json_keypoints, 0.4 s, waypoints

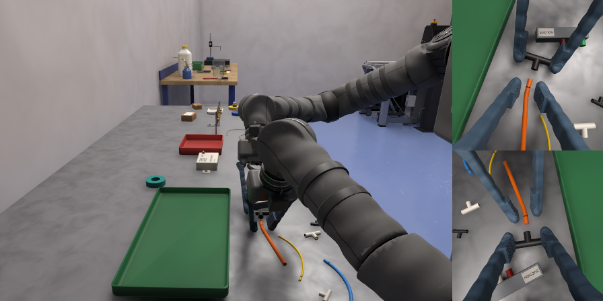R 501 -40 24, -7 61 -79, 99 11 0, 41. L 495 18 19, 13 -48 -87, -97 -25 0, 22. Camera 509 680 405, 10 -94 -32, -99 -10 0
{"right": {"points": [509.3, -113.9, 118.7, 470.8, -43.8, 24.2, 531.1, -37.1, 24.1]}, "left": {"points": [480.1, 76.0, 122.8, 474.8, 12.8, 18.8, 515.5, 23.4, 18.8]}}

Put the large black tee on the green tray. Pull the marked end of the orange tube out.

{"right": {"points": [536.7, -110.2, 158.6, 530.0, -35.7, 64.2, 551.5, -37.0, 64.1]}, "left": {"points": [467.0, 104.8, 172.8, 462.2, 41.7, 68.8, 502.0, 52.1, 68.8]}}
